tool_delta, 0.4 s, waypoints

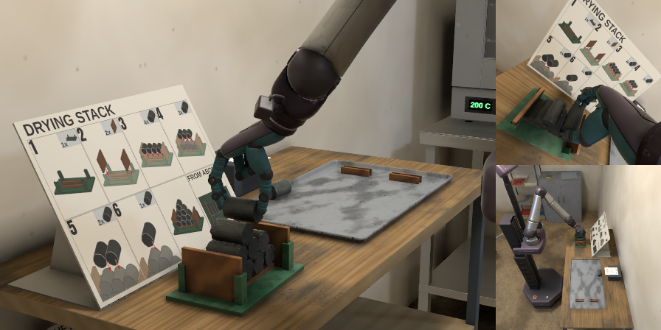R -11 371 1223, 1 100 0, -87 1 49, 50, tips 16 14 124, 24 79 125, 6 79 125, -10 43 56, -22 42 51. Base. Camera 502, 0 25 97, 100 1 0

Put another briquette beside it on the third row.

R502501502500500499485t501516498i499493499m500492498r500500500l500500500 B500501500
